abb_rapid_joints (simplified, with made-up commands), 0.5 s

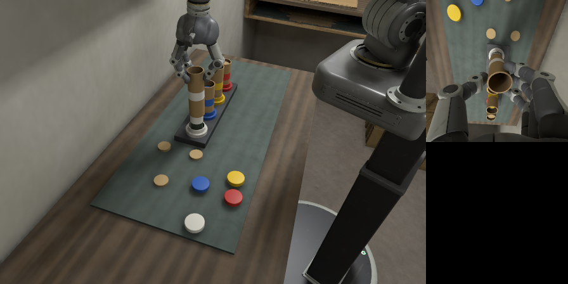R joints -54 25 -21 115 0 49 -14, 453 281 253, 0 0 -100, 90 43 0, 43, tips 0 -30 175, 30 21 176, 0 37 179, -30 22 176. Torso joints 912. Base. Camera -109 875 720, 47 -58 -67, -75 -67 5
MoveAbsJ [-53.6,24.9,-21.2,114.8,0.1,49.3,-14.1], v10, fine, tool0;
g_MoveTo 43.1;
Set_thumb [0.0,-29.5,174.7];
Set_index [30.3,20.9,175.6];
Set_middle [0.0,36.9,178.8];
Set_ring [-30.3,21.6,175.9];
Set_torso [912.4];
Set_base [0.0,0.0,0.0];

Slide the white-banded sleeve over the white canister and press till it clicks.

MoveAbsJ [-51.0,31.2,-18.7,113.3,3.6,46.1,-15.4], v100, fine, tool0;
g_MoveTo 28.1;
Set_thumb [0.0,-13.7,169.7];
Set_index [30.3,19.8,175.3];
Set_middle [0.0,14.0,172.8];
Set_ring [-30.3,19.1,175.1];
Set_base [0.1,0.0,0.0];
